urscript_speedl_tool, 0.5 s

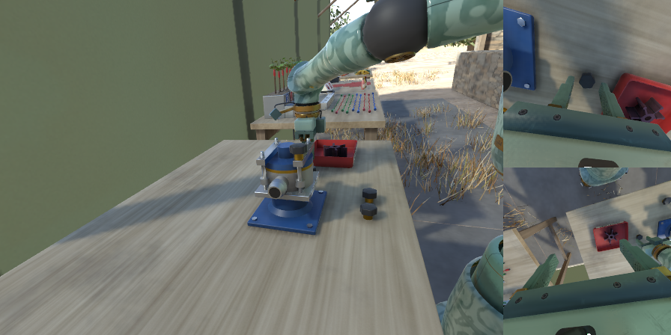R 391 -60 867, 0 100 0, -41 0 -91, 110. L 133 257 690, 1 100 1, 36 -1 93, 45. Base. Camera 309, -4 36 93, 99 11 0

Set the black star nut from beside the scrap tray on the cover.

speedl(in_tool([0.000, 0.000, 0.000, 0.00, 0.00, 0.00]), a=5) # right
rq_move(0) # right
speedl(in_tool([-0.006, 0.000, 0.060, 0.01, 0.00, -0.52]), a=5) # left
rq_move(150) # left
set_base([0.000, 0.000, 0.000])
